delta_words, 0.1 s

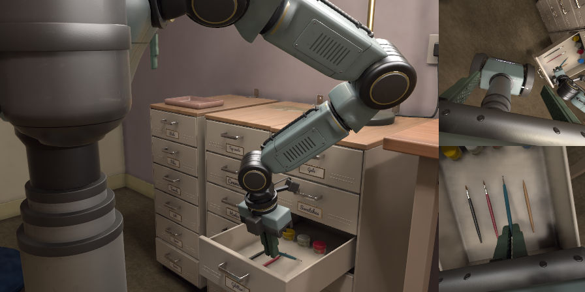R 115 456 831, 20 96 19, 68 0 -73, 5. L -202 41 898, 0 100 0, 100 0 -7, 110. Camera 530, 0 25 97, 100 1 0

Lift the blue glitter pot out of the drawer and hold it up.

R left 8 down 20 near 6 tipnear 3 tipleft 4 close 5
